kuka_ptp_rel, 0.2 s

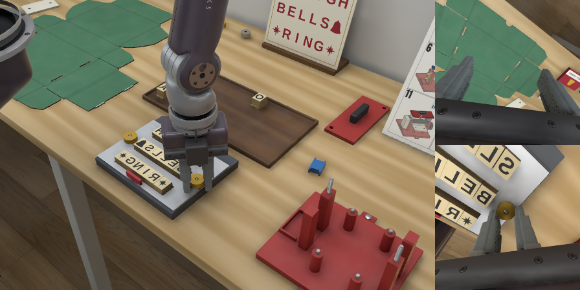R joints 45 46 48 99 0 -13 111, 233 -361 836, 0 0 -100, 41 -91 0, 23. L joints 1 17 44 80 0 39 -1, 459 198 1052, 0 0 -100, 0 100 0, 94. Torso joints 844. Base. Camera -277 -563 1396, 71 23 -66, 30 -95 -1

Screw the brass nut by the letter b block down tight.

R: PTP_REL {A1 -0.11, A2 -0.12, A3 -0.01, A4 -0.01, A5 -0.03, A6 0.05, A7 -4.90}
R: GRIP(33.6)
L: PTP_REL {A1 0.05, A2 0.01, A3 0.00, A4 0.00, A5 0.03, A6 -0.01, A7 -0.08}
